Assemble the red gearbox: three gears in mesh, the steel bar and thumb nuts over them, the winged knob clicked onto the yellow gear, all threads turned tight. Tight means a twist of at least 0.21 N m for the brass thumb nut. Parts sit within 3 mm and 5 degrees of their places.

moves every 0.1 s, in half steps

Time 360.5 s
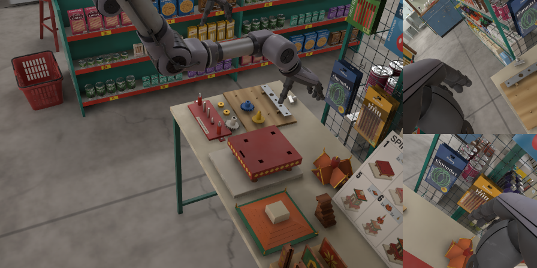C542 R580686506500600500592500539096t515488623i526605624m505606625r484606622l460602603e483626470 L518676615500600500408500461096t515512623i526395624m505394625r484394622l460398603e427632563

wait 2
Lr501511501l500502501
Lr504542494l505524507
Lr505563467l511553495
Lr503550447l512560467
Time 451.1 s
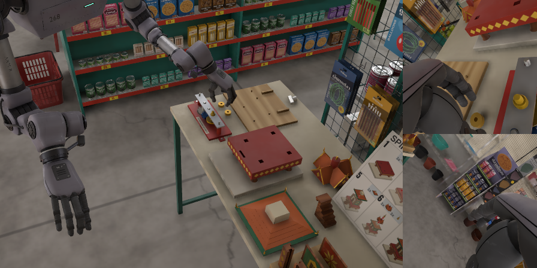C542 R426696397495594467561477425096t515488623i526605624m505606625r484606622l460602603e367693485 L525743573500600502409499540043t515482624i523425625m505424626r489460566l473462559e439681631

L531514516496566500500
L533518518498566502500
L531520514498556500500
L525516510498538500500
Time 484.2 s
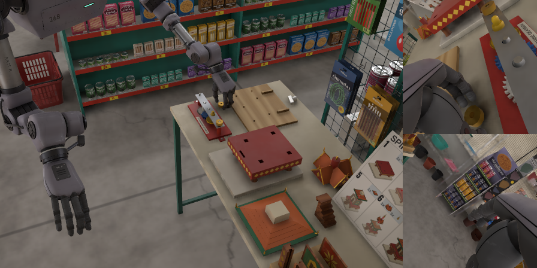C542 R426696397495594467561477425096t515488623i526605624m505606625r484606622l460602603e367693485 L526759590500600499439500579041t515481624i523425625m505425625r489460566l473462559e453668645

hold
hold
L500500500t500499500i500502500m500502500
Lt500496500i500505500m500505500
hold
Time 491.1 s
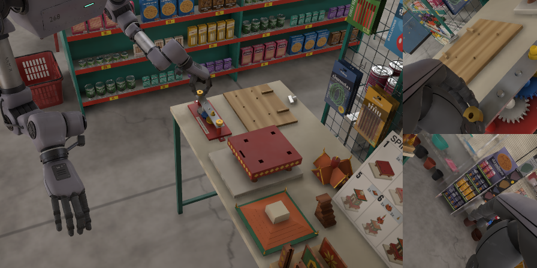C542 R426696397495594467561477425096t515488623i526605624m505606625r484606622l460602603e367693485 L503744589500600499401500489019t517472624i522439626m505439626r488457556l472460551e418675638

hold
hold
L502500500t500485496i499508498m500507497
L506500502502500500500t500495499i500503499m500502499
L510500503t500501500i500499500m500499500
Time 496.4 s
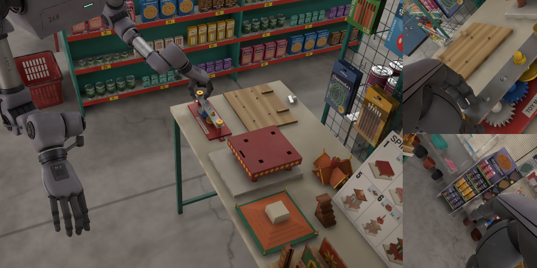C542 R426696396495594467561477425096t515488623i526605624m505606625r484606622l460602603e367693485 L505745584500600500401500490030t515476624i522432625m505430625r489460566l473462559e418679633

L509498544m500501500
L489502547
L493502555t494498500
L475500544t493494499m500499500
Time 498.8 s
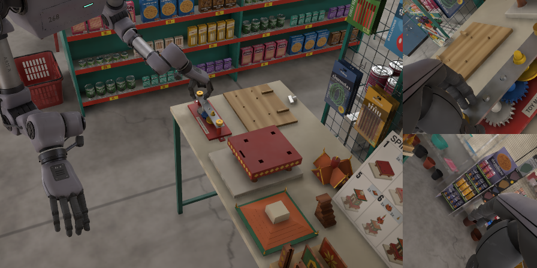C542 R426696396495594467561477425096t515488623i526605624m505606625r484606622l460602603e367693485 L505745584500600500401500490030t515476624i522432625m505430625r489460566l473462559e418679633

L505498540
L469504524m500500501
L469504514t494499500
L484500503t494498499i500499500
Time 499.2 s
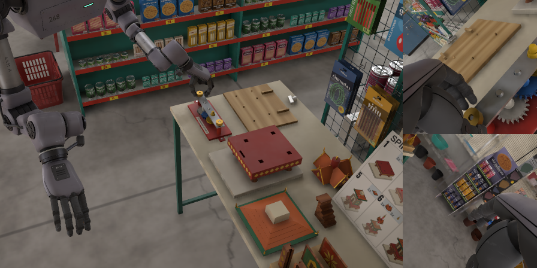C542 R426696397495594467561477425096t515488623i526605624m505606625r484606622l460602603e367693485 L503745590500600500401500489031t516477624i522431625m505431626r489460566l473462559e418675638

Lt498499500
hold
Lt501500500
L502500502
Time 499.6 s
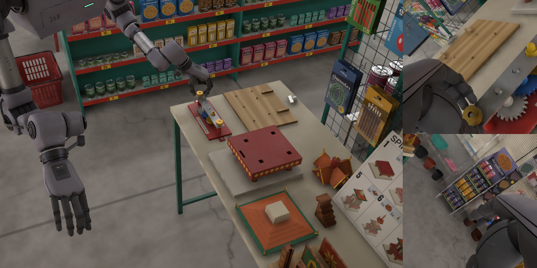C542 R426696397495594467561477425096t515488623i526605624m505606625r484606622l460602603e367693485 L503745589500600500401500490031t514476624i523430625m505431626r489460566l473462559e417675638

L510500503
L521498509
L524498525
L515498539
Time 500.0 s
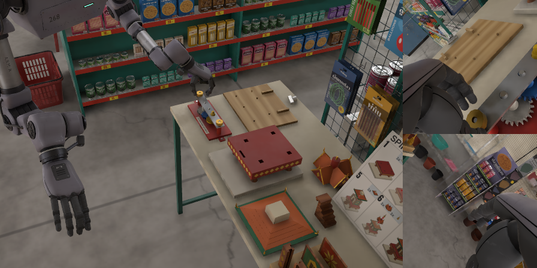C542 R426696397495594467561477425096t515488623i526605624m505606625r484606622l460602603e367693485 L505745591500600500401500490037t515482625i523430625m505431626r489460566l473462559e421673641

L476500534
L443500512t500492499
L454502475t500498500
L493502450
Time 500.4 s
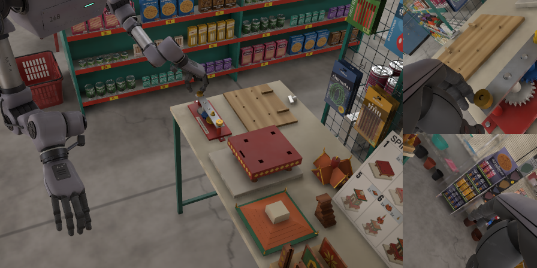C542 R426697397495594467561477425096t515488623i526605624m505606625r484606622l460602603e367693485 L498745595500600501401500489032t515475624i523426626m505431626r489460566l473462559e415670642

L512498433
L504502430t500501500i499508499
L526502464i499506500m500503499
L554502505i500501500m500507498
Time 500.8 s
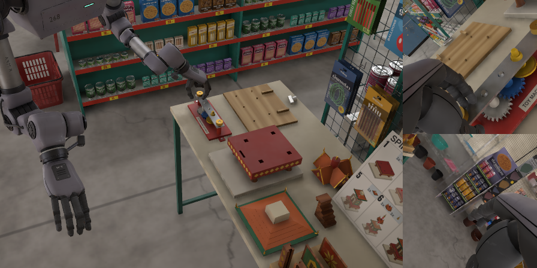C542 R426696396495594467561477425096t515488623i526605624m505606625r484606622l460602603e367693485 L501745583500600500401500490031t515476624i522431625m505428626r489460566l473462559e414679630

L544498535
L507498544m500501499
L489502549m500499500
L496502556t494497500
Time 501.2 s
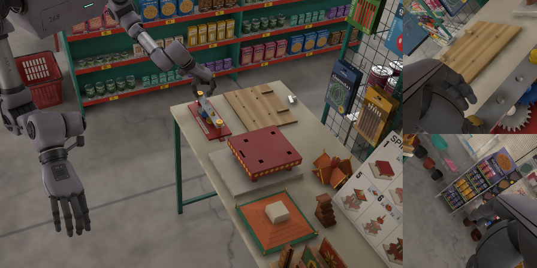C542 R426696396495594467561477425096t515488623i526605624m505606625r484606622l460602603e367693485 L506745590500600499401499489036t520482625i522431625m505431625r489460566l473462559e422674640

L475500544t493494499
L445498512t496491499
L452502473t500498500
L495502454
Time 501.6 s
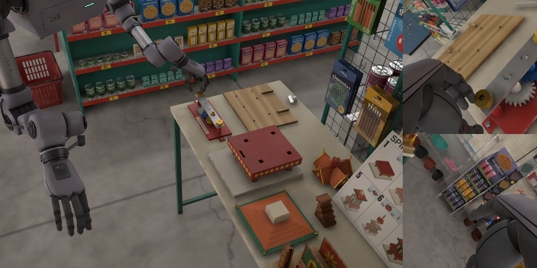C542 R426696397495594467561477425096t515488623i526605624m505606625r484606622l460602603e367693485 L498745595500600501401500489032t513475624i523425626m505430625r489460566l473462559e415670642

L525500458t502501500
L524502472t501501500i499508499
L512502497
L506500506i500501500
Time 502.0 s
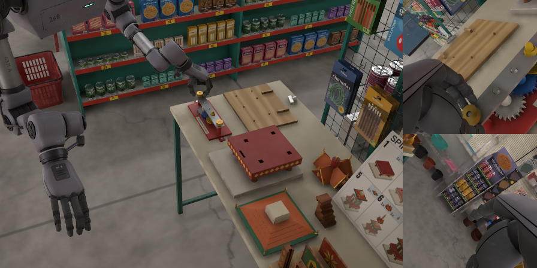C542 R426696397495594467561477425096t515488623i526605624m505606625r484606622l460602603e367693485 L502745589500600500401500490031t515476624i522431625m505430625r489460566l473462559e417675637

Li500499500
hold
hold
hold
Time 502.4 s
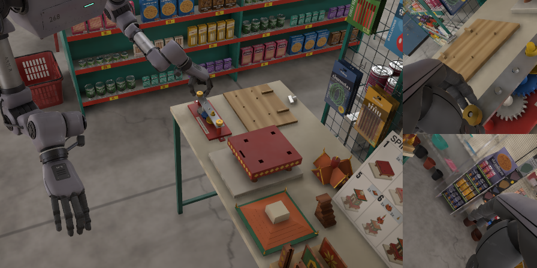C542 R426696397495594467561477425096t515488623i526605624m505606625r484606622l460602603e367693485 L503745589500600500401500490031t515476624i523430625m505430625r489460566l473462559e417675638

Lt500496500i500503500m500504500
L500502500500502500500t500495500i500504500m500505500
L500502502500506500500t500495500m500505500
L500500502500510500500t500495500i500504500m500505500
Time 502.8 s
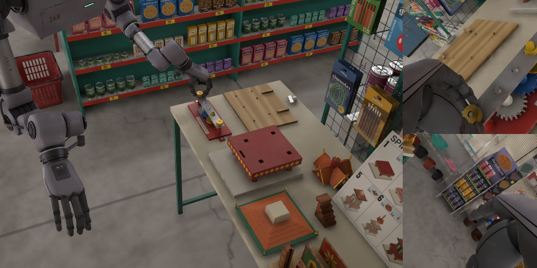C542 R426696397495594467561477425096t515488623i526605624m505606625r484606622l460602603e367693485 L503746589500600500400500492024t515473625i522434625m505434625r489460566l473462559e417674638

L500500502500518500500t500501500i500504500m500505500
L500500500500532500500i500504500m500500499
L500500502500560500500t500492498i500502500m500503499
L498500500500584500500t501479494i500506498m500507497r500500497l500500498
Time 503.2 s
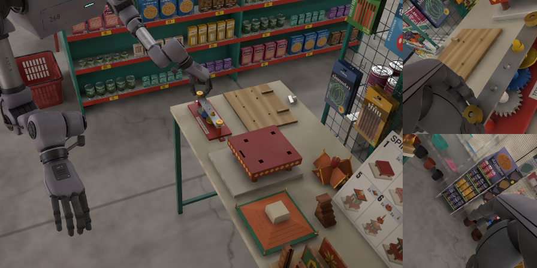C542 R426696397495594467561477425096t515488623i526605624m505606625r484606622l460602603e367693485 L503745589500600500401500516023t515473625i522436626m505436625r489460566l473462559e421669645

L498500502500578502500t503469489i499512496m500513495
L498500500498560502500t503469488i499516494m500514494r500500497l500500497
L500500498498550500500t502470488i499517494m500514494r500500497
L500500500500548500500r500500497l500500498
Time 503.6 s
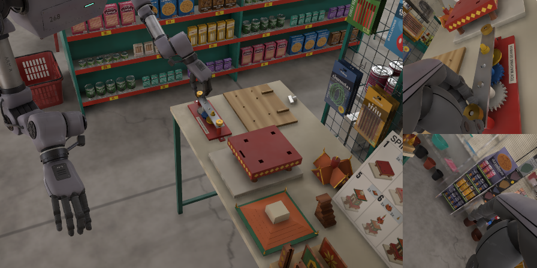C542 R427696397495594467561477425096t515488623i526605624m505606625r484606622l460602603e367693485 L503745590500600500420500560018t517470624i522435625m505438625r489460562l473462556e433658656

L498500498500546500500t501470488r500500497l500500498
L498500498500548500500r500500497l500500498
L498500500500548502500
L498500498500546502500t499471488r500499497l500499498
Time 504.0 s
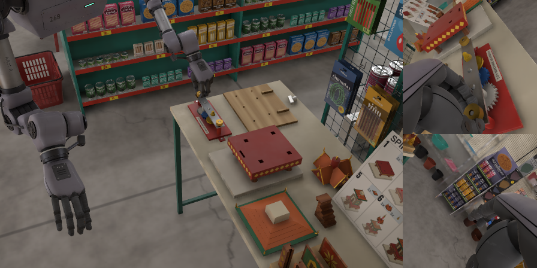C542 R427696397495594467561477425096t515488623i526605624m505606625r484606622l460602603e367693485 L503745590500600501445500583018t518469624i522435625m505438625r489460559l473462554e444651660

L496500498500534500500
L496500498500524500500
L496500498500518502500t497471488i499517494r500499499l500499498
L496500498500518502500
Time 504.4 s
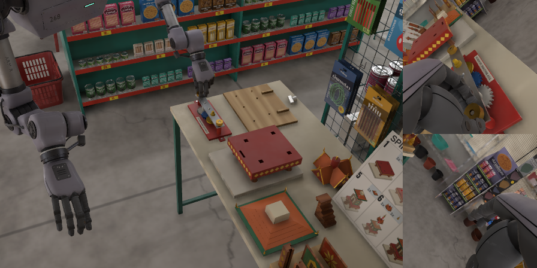C542 R427696397495594467561477425096t515488623i526605624m505606625r484606622l460602603e367693485 L503745590500600501461500592018t519469624i522435625m505438625r488459557l473461552e452647661

L494500498500518502500
L498500498500500500500
hold
hold
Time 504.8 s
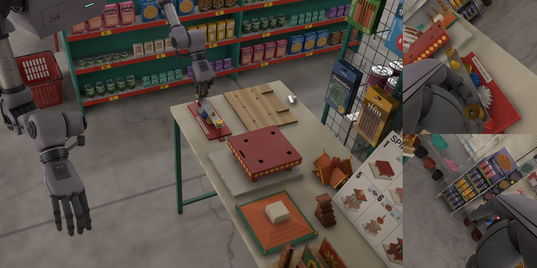C542 R426696397495594467561477425096t515488623i526605624m505606625r484606622l460602603e367693485 L503745590500600500464500593018t517469624i522435625m505438625r488458556l472460551e453646661

hold
hold
L498500500500502500500t497471488r500499500l500499500
L498500500500510500500
L498500500500520500500
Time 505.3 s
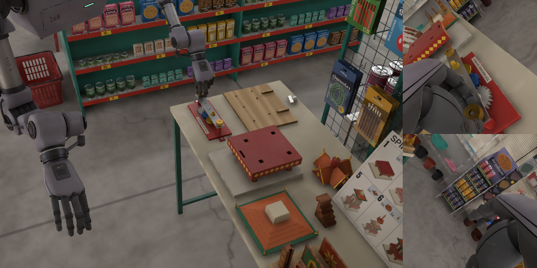C542 R426696397495594467561477425096t515488623i526605624m505606625r484606622l460602603e367693485 L503745590500600500466500594018t516469624i522435625m505438625r488457556l472460551e454646661

L498500500500528500500
L498500500500530502500
L498502500500522502500
L498500498500490500500
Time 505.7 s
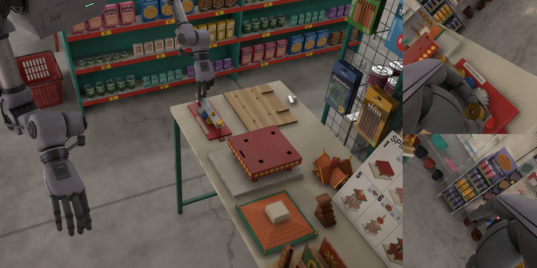C542 R427696397495594467561477425096t515488623i526605624m505606625r484606622l460602603e367693485 L503745590500600500482500598018t517469624i522434625m505438625r488457556l472460551e462642660

hold
hold
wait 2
Lt498485495i499509497m500507497
Lt500501500i500501500m500501500
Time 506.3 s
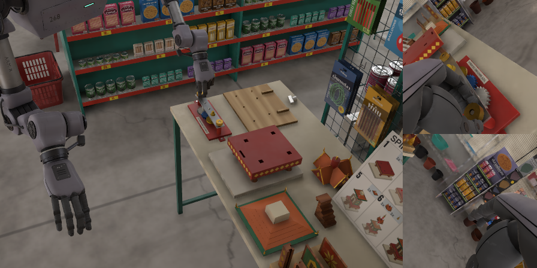C542 R426696397495594467561477425096t515488623i526605624m505606625r484606622l460602603e367693485 L503745590501600500474500597019t515470624i522434625m505438625r488457556l472460551e458644661

Li500499500m500499500
hold
Lt499499500i500499500m500499500
Lt499500500i500499500m500499500
Lt500504500i500495500m500495500
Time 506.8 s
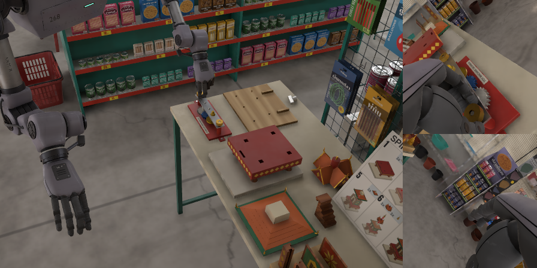C542 R426696397495594467561477425096t515488623i526605624m505606625r484606622l460602603e367693485 L503745590501600500474500597024t516473625i522433625m505435625r488457556l472460551e458644661

Lt500509499i501492500m500490499r500502504l500502504
Lt500512499i501489500m500487499r500501505l500501504
Li501488500m500490500r500501505l500501504
Li501491499m500495500r500501505l500501504
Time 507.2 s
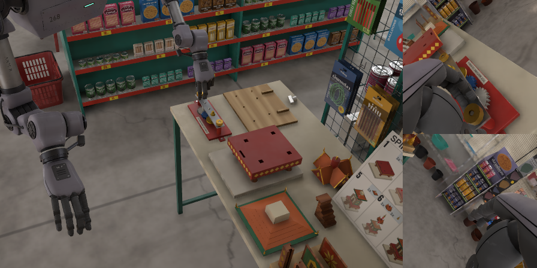C542 R426696397495594467561477425096t515488623i526605624m505606625r484606622l460602603e367693485 L503745590500600500475500597047t515483624i523421625m505423625r488458561l473461555e458644661

Li500497500r500501505l500501504
Li500502500r500501504l500501503
L500498500t500500501i500504501
L500496500
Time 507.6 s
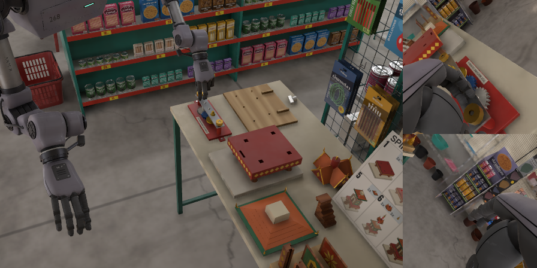C542 R426696397495594467561477425096t515488623i526605624m505606625r484606622l460602603e367693485 L503745590500600500475500597050t515485624i524420625m505421625r489460566l473462559e459644661

L500494500i500502500m500500501
L500488500
L500478502
L502470502502500500500
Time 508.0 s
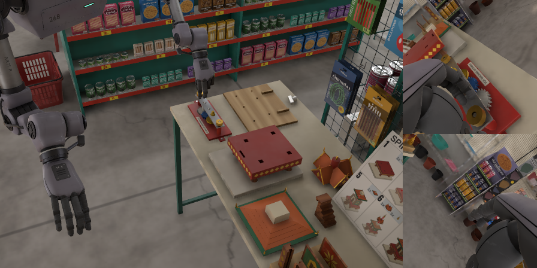C542 R426696397495594467561477425096t515488623i526605624m505606625r484606622l460602603e367693485 L503743590501600500475500597049t515485625i523422625m505421626r489460566l473462559e462639661

L504464500506500502500
L510464495514500507500
L520470493527500512500
L536476492537498514500
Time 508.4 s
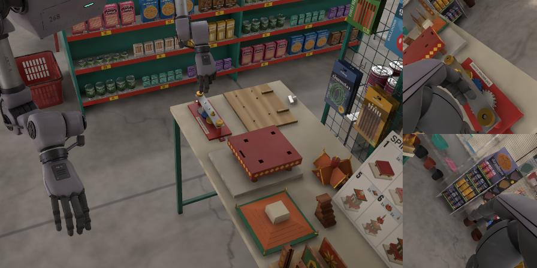C542 R426696397495594467561477425096t515488623i526605624m505606625r484606622l460602603e367693485 L505736590496599511475488596049t515485625i523422625m505421626r489460566l473462559e476627659

L544482493539498514500
L540484493539500518500
L547482489531502516500
L571478487517502511500
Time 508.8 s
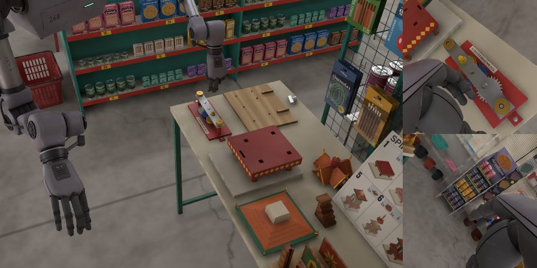C542 R426696397495594467561477425096t515488623i526605624m505606625r484606622l460602603e367693485 L514732590486592536477461589048t515485625i523422625m505421626r489460566l473462559e473644654

L582480495496502500500
L570488504471500488500
L555496507457500481500
L544502505453500481500
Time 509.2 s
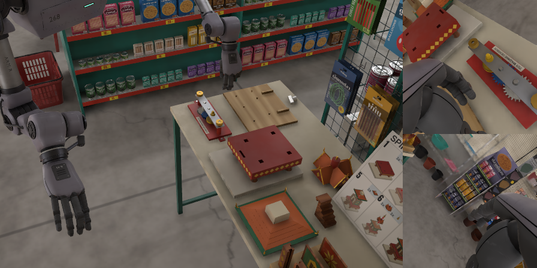C542 R426696397495594467561477425096t515488623i526605624m505606625r484606622l460602603e367693485 L529729589491597523476476594048t515485625i523422625m505421626r489460566l473462559e482634653

L536506502459500483500
L522510501473498488500
L510508501486498493500
L502508500
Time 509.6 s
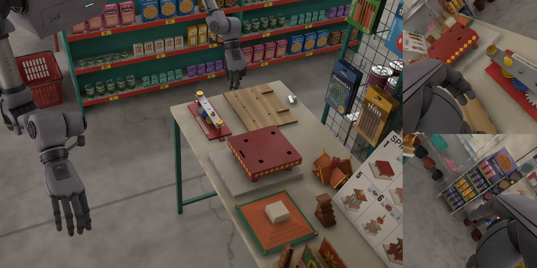C542 R426696397495594467561477425096t515488623i526605624m505606625r484606622l460602603e367693485 L534731588500600502475498597048t515485625i523422625m505421626r489460566l473462559e486627653

L500504502498500498500
hold
L500500500
hold
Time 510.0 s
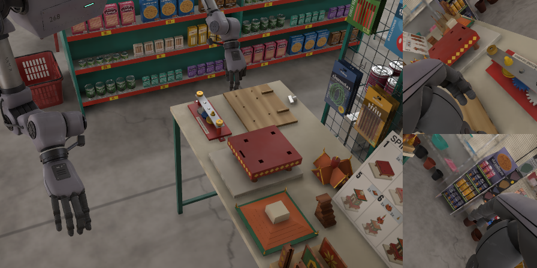C542 R426696397495594467561477425096t515488623i526605624m505606625r484606622l460602603e367693485 L534731589501600501475500597048t515485625i523422625m505421626r489460566l473462559e485628653

hold
hold
Lt500504500i501495501m500507497
Lt499513501i501485502m500522485
Lt500522500i502478500m500533465
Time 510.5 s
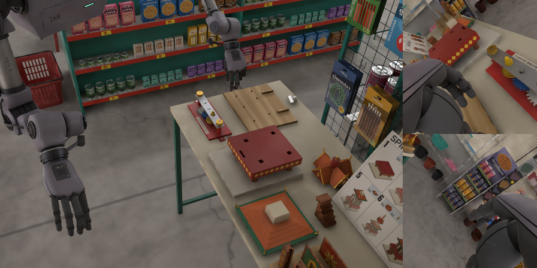C542 R426696397495594467561477425096t515488623i526605624m505606625r484606622l460602603e367693485 L534731588501600501475500597052t515489625i524415627m505431621r489460566l473462559e485628653

Lt500523498i502480498m500526459
Lm500512470
Lm500502483
Lm500500492
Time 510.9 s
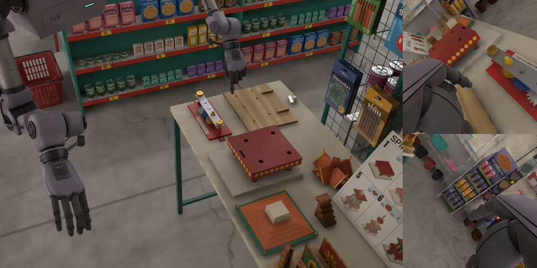C542 R426696397495594467561477425096t515488623i526605624m505606625r484606622l460602603e367693485 L534731588501600501475500597070t515511623i526397625m505456579r489460566l473462559e485628653

hold
B502501501
B509508505
B521518512
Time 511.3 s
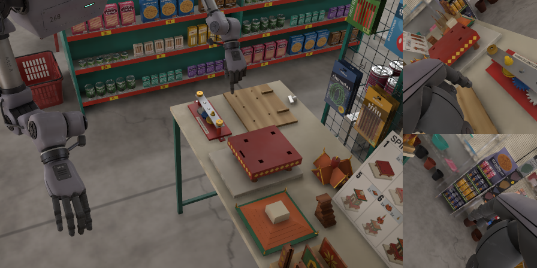C542 R428696397495594467562477425096t515488623i526605624m505606625r484606622l460602603e369693485 L535732589500600501474500597071t515512623i526397625m505456574r489460566l473462559e486628653

B533528518
B538532521
B536532520
B528524516
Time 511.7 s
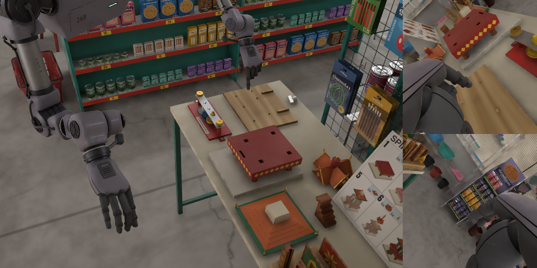C542 R456696399497594467566477428096t515488623i526605624m505606625r484606622l460602603e391693484 L553731597501600501469500595071t515512623i526397625m505456574r489460566l473462559e499628658

B515513509
hold
hold
hold
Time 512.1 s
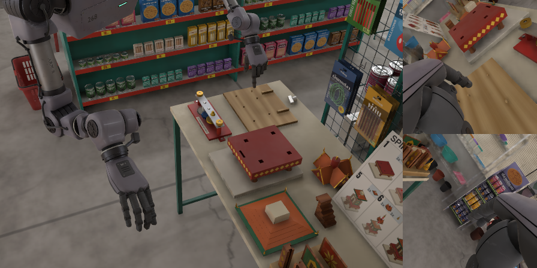C542 R463696400497594467567477429096t515488623i526605624m505606625r484606622l460602603e398693483 L556731599500600501467500595071t515512623i526397625m505456574r489460566l473462559e502628660

hold
hold
hold
hold
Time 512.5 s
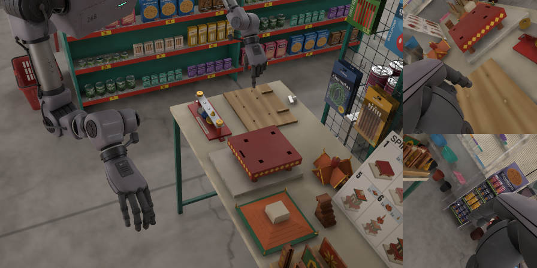C542 R463696400497594467567477429096t515488623i526605624m505606625r484606622l460602603e397693483 L556731599501600501467500595071t515512623i526397625m505456574r489460566l473462559e502628660

hold
L502494500502500500500t500498501i500502501
L504490500t500495501i499506500
L508488499504500498500t500491501i499509500
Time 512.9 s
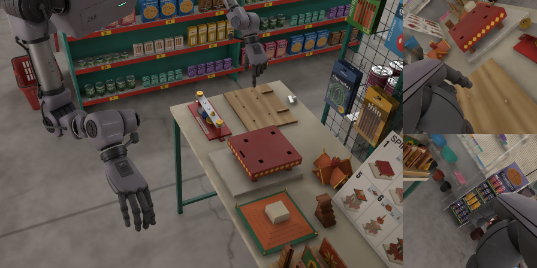C542 R463696400497594467567477429096t515488623i526605624m505606625r484606622l460602603e397693483 L557730599501600502467499595068t515511623i525400626m505456574r489460566l473462559e504626659

L516490499508502495500t500489501i499510500
L540494499515504489500t500489501i499509500
L568502500525504480500i499505500
L590514498530504470500t500496499i500504500
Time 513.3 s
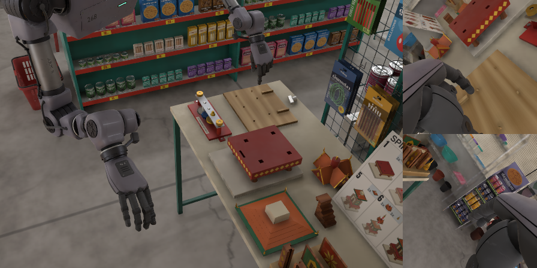C542 R463696400497594467567477429096t515488623i526605624m505606625r484606622l460602603e397693483 L565729600508599512469491595048t515497626i524412626m505456574r489460566l473462559e499637659

L602526497529506458500t500498498i500503500
L602538499519510447500t500503499i500503500
L596546504508514439500t500491500i499514499m500500498r500500498l500500499
L579546507498516444500t500499500i500500499m500501500r500500501l500500501
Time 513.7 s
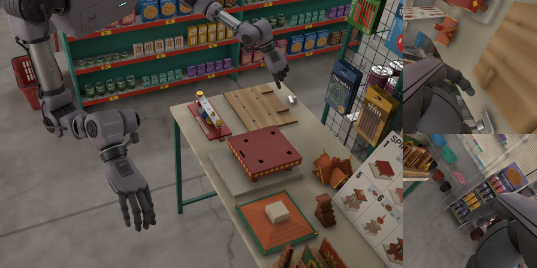C542 R463696400497594466567477429096t515488623i526605624m505606625r484606622l460602603e397693484 L587735600541588523471489595044t515496625i524417626m505456574r489460566l473462559e491665644

L563540506491514452500t500494500i500502500m500501500r500500501
L557538506487514459500t500501500i501493501m500500501r500500501l500500501
L545536507488510467500
L533532508490506475500i500497500
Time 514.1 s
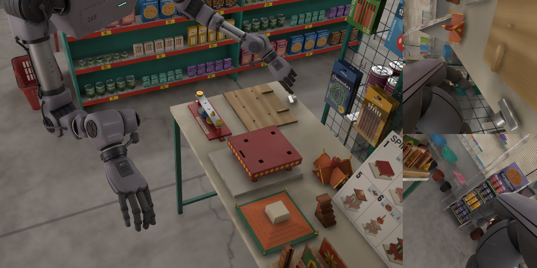C542 R463696400497594466567477429096t515488623i526605624m505606625r484606622l460602603e397693483 L599743600567574511479504598041t515492625i524415626m505457574r489460566l473462560e493671636

L522532507493506482500
L518526503495506484500
L512514499495504488500
L504508500
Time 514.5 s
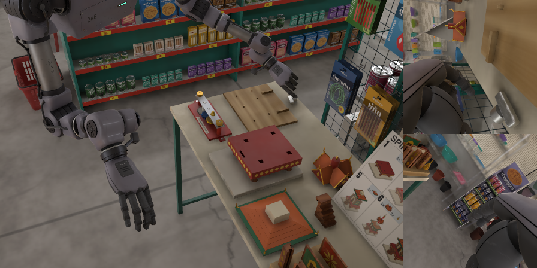C542 R463696400497594466567477429096t515488623i526605624m505606625r484606622l460602603e397693483 L604748601575566506483510598042t515493625i524414626m505457574r489460566l473462560e499671632

hold
hold
hold
L500510500
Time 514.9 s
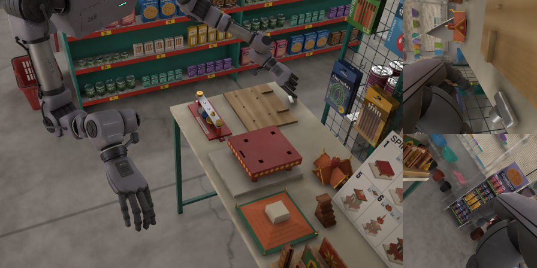C542 R463696400497594467567477429096t515488623i526605624m505606625r484606622l460602603e397693483 L604748601575566505483511598042t515493625i524414626m505457574r489460566l473462560e499671632

L500520498
L500530498498500498500
L500536498
L500534502
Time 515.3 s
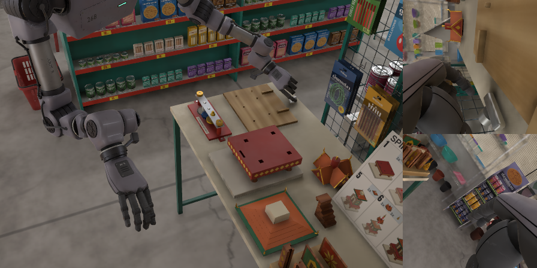C542 R463696400497594466567477429096t515488623i526605624m505606625r484606622l460602603e397693483 L604754601576565505484512598042t515493625i524414626m505457574r489460566l473462560e502672626

L500530500
L500522500
L500514500
hold
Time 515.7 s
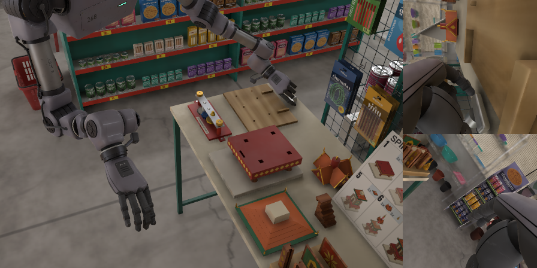C542 R463696400497594466567477429096t515488623i526605624m505606625r484606622l460602603e397693483 L604759601576565505484512598042t515493625i524414626m505457574r489460566l473462560e507672621

L500504500
hold
hold
L498500500t500501500i500502500
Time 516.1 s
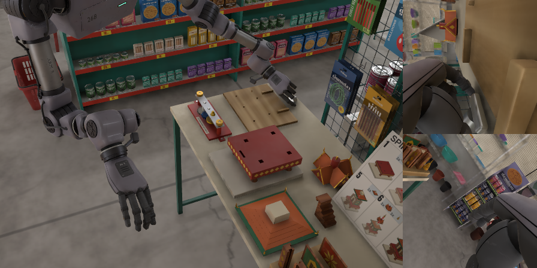C542 R463696400497594467567477429096t515488623i526605624m505606625r484606622l460602603e397693483 L604759601576565505484512598042t515493625i524414626m505457574r489460566l473462560e507672620

L496502500t500497500i499505500
L496502500t500498500
Li500505500
Lt501498500i499505500
